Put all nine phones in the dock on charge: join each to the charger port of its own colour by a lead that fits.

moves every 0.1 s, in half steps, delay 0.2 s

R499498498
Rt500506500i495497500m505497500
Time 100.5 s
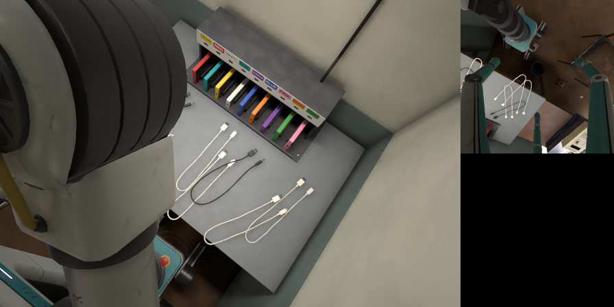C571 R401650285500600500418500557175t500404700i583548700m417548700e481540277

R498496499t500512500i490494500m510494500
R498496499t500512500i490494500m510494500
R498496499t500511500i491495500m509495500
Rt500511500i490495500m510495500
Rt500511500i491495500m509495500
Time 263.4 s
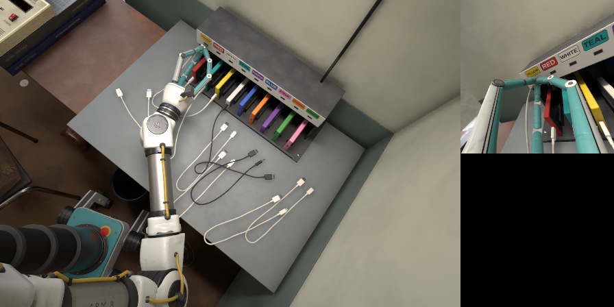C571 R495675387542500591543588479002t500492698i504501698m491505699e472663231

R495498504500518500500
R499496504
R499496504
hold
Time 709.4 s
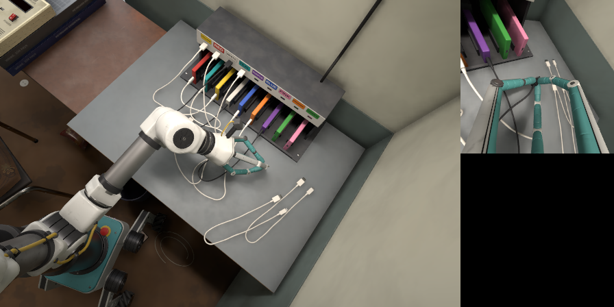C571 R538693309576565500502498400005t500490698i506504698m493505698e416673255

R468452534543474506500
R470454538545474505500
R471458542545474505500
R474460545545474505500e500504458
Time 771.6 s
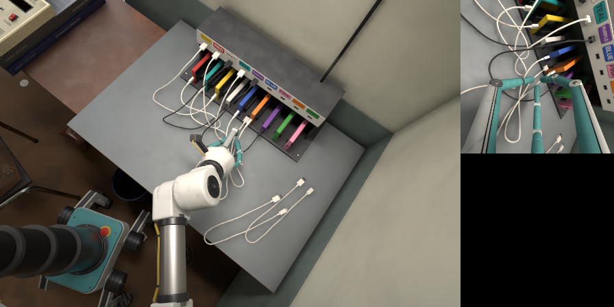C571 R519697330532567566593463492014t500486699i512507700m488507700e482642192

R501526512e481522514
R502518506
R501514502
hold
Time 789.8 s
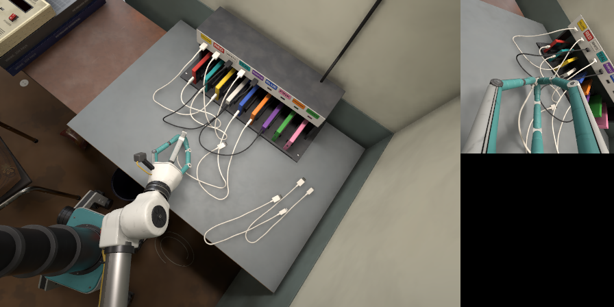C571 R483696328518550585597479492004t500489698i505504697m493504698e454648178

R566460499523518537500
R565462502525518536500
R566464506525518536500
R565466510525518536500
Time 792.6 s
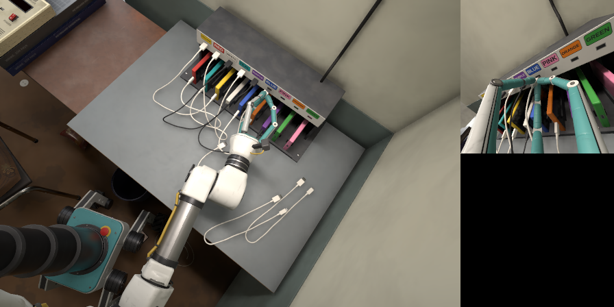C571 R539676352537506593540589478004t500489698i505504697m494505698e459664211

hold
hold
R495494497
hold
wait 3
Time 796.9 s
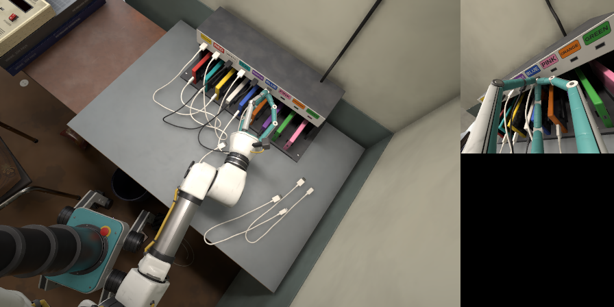C571 R540676353539506592537590479002t500491698i504504698m494506698e456667214

Rt500512496i487491494
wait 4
R498496499
hold
hold
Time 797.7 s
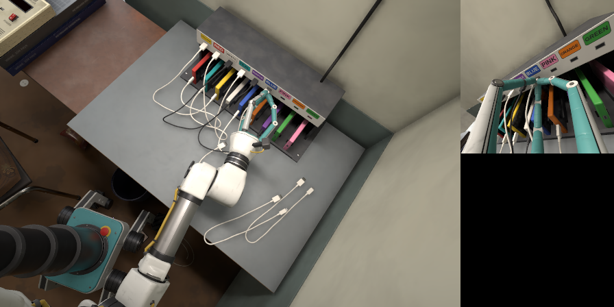C571 R540676353539506592537590479002t500491698i504503698m494506698e456667214

hold
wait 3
R496494501
hold
hold
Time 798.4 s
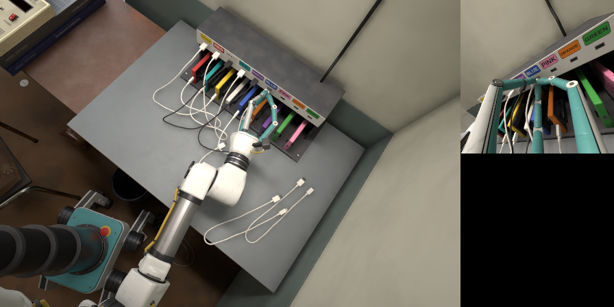C571 R540676353539506592537590479002t500491698i504503698m494506698e456667214

R498494501
hold
hold
hold
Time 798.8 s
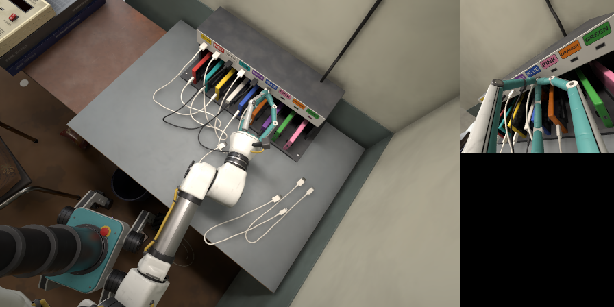C571 R540675353539506592537590479002t500491698i504503698m494506698e455667214

hold
hold
Rt500518493i480487490m522485489
R498498501t500520492i478486488m524484487
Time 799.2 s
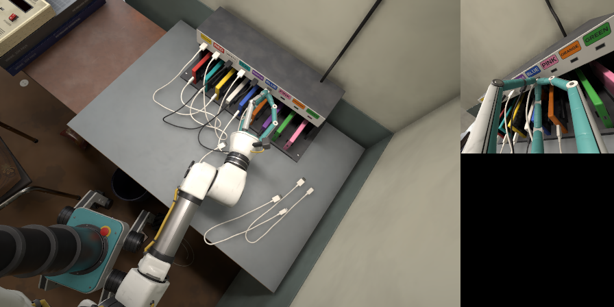C571 R540675353539506592537590479002t500491698i504503698m494506698e455667214

hold
R497500503m524483487
hold
hold
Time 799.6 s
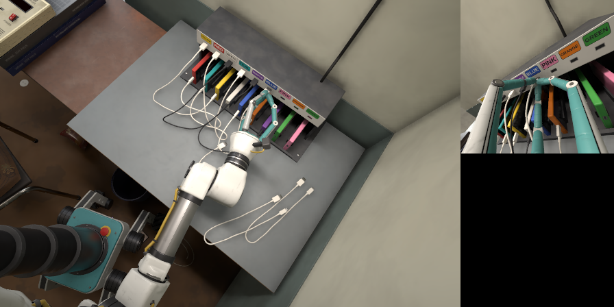C571 R540675353539506592537590479001t500491698i503503697m495506698e456667214

R499498504
hold
hold
R502498506
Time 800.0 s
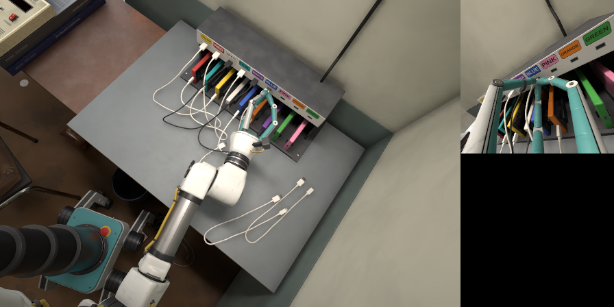C571 R540676353539506592537590479001t500491698i503503697m495505698e456667214

R502498508
hold
R503498510
hold
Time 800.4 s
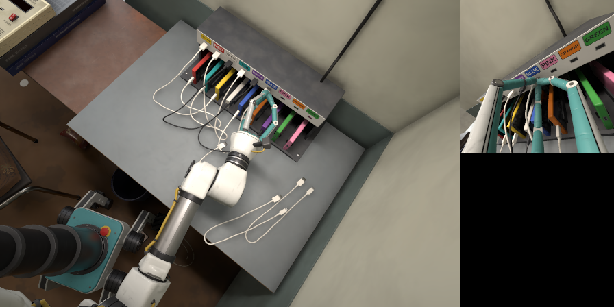C571 R541676354539506592537590479001t500491698i503503697m495506698e456667214

hold
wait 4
R501498510t500521491i477486488m526482486
hold
R503498512
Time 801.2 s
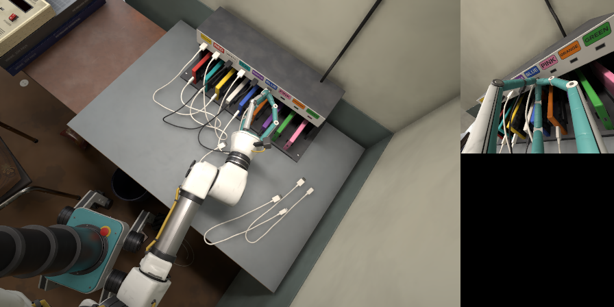C571 R541676354539506592537590479000t500492698i503503697m495506698e456667215

hold
R504498513
R504498513500498500500
hold
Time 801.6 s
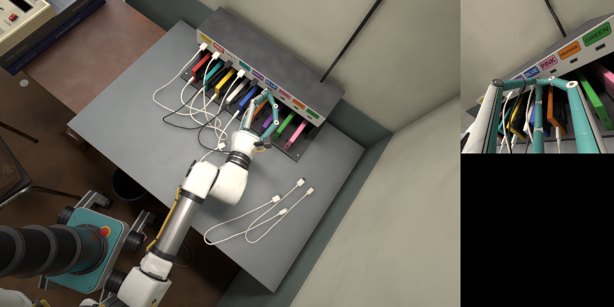C571 R541676354539506592537590479000t500492697i502503696m496507698e457667215

hold
hold
hold
hold
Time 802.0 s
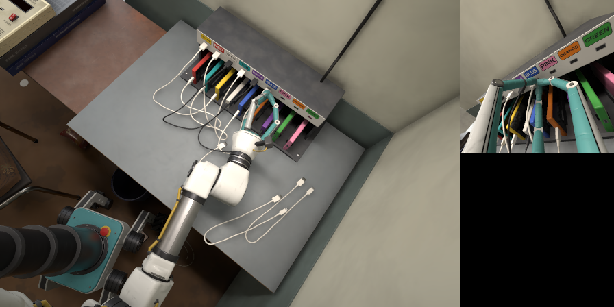C571 R542676354538506592537590479000t500493697i502503696m496507698e458666215

Rt500523490i474483485m529479483
R501498512i473482485m530478482
R502498514t500524490
hold
hold
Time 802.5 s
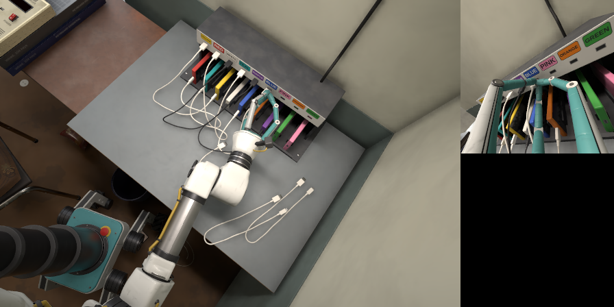C571 R542676354538506592537590479000t500493697i502503696m496507698e458666215

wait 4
R500496513t500521492i476484487m527479485
R498498509t500519492i478485488m525480486
R498498507t500518493i479486489m523481487
R497498505i480486490m522482488
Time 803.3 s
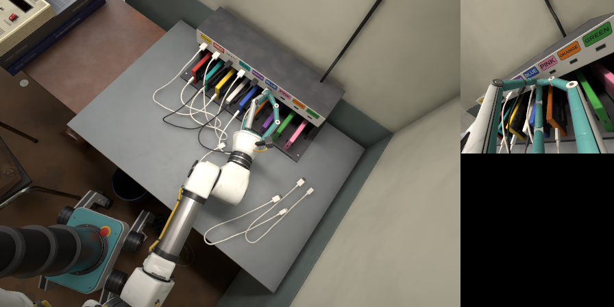C571 R542676354538506592537590479000t500493697i502503696m496507698e458666215

R494498502t500517493i481487490
Rt500517494i481487491m521483489
R496498501t500516494i482487491
R496496501
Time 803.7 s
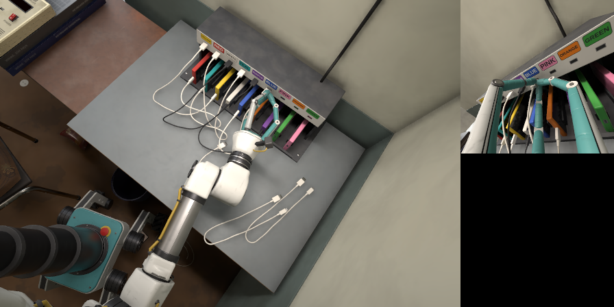C571 R541676354538506592537590479000t500493697i502503696m496507698e458666214

Ri482488491m520483489
hold
hold
R496498501t500515495i483488492m519484490
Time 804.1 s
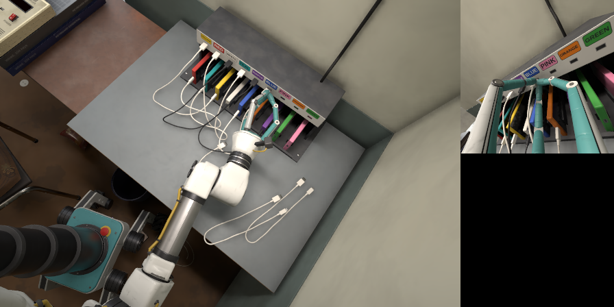C571 R541676354538506592537590479000t500492697i502503697m496507698e458666214

R496498499i484489492m518484490
R495498497t500514495m518485491
Ri485490493m517485491
R495498497t500512496i488492495m514487493
Rt500509497i491494496m511489494
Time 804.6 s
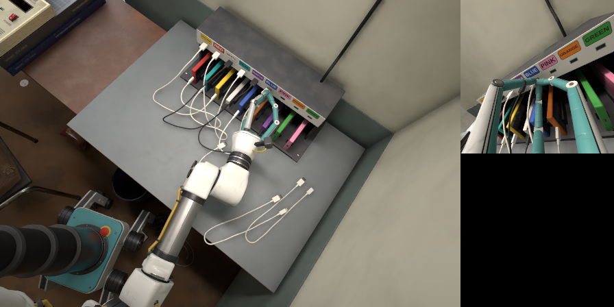C571 R541676354538506592537590479000t500492698i502503697m496507698e458666214

hold
hold
hold
R497496497
hold
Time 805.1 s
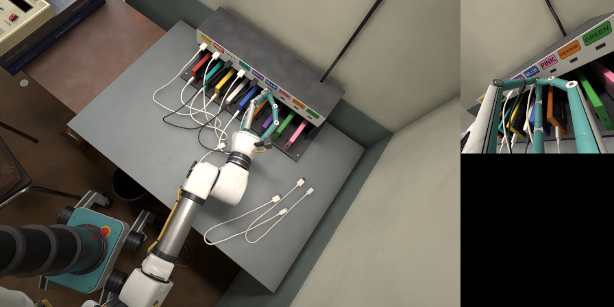C571 R541676354538506592537590479001t500491698i503503697m496507699e457666214

R494496495
hold
hold
Rt500511496i489493495m513488493
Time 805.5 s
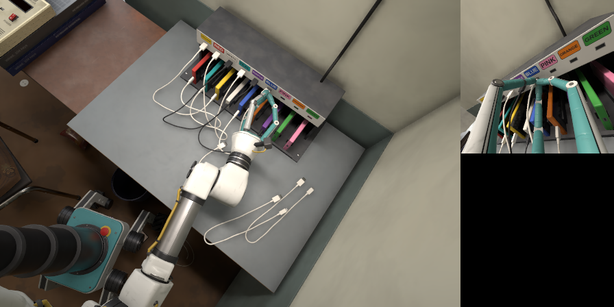C571 R541676354538506592537590479001t500491698i503503697m496507699e457666213

R498496499t500512496i488492495m514488493
hold
hold
Rt500510497i491494496m511489494
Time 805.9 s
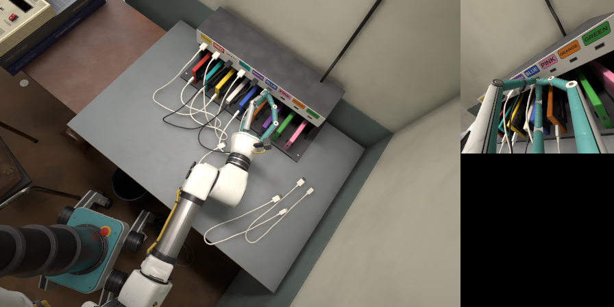C571 R541676353538506592537590479000t500491698i502502697m496507699e457666213

R498496499502498501500t500512496i489492495m513488493
R499498498503494503500i488492494m514488492
R501498498504492505500t500513495
R504498499504492505500
